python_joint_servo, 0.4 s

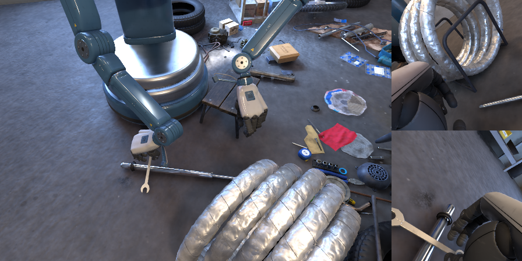R joints 27 -5 -49 44 6 -106 141, 541 -65 79, -24 5 -97, -26 -97 2, 23, tips 22 45 177, 34 89 178, 9 89 178, -14 57 93, -30 56 84. L joints 44 61 -102 106 -14 -50 109, 565 361 209, 13 1 -99, -99 -9 -13, 14, tips 24 -42 155, 24 -92 157, 9 -61 105, -14 -57 94, -30 -55 85. Torso joints 22. Camera 1190 78 1002, -64 8 -77, 15 99 -3
right.servo_j([0.476, -0.086, -0.848, 0.774, 0.108, -1.843, 2.453])
right.gripper.move(0.023)
right.move_thumb(0.022, 0.045, 0.177)
right.move_index(0.034, 0.089, 0.178)
right.move_middle(0.009, 0.089, 0.178)
right.move_ring(-0.014, 0.057, 0.093)
right.move_little(-0.030, 0.056, 0.084)
left.servo_j([0.770, 1.061, -1.778, 1.849, -0.242, -0.877, 1.905])
left.gripper.move(0.014)
left.move_thumb(0.024, -0.042, 0.155)
left.move_index(0.024, -0.092, 0.157)
left.move_middle(0.009, -0.061, 0.105)
left.move_ring(-0.014, -0.057, 0.094)
left.move_little(-0.030, -0.055, 0.085)
torso.move(0.022)

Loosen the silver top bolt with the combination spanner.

right.servo_j([0.538, -0.120, -0.930, 0.601, 0.208, -1.745, 2.446])
right.gripper.move(0.022)
right.move_index(0.034, 0.088, 0.178)
right.move_middle(0.009, 0.088, 0.178)
right.move_ring(-0.014, 0.057, 0.094)
right.move_little(-0.030, 0.056, 0.085)
left.servo_j([0.769, 1.059, -1.778, 1.846, -0.245, -0.876, 1.907])
left.gripper.move(0.013)
left.move_middle(0.008, -0.062, 0.105)
left.move_ring(-0.014, -0.057, 0.093)
torso.move(0.023)
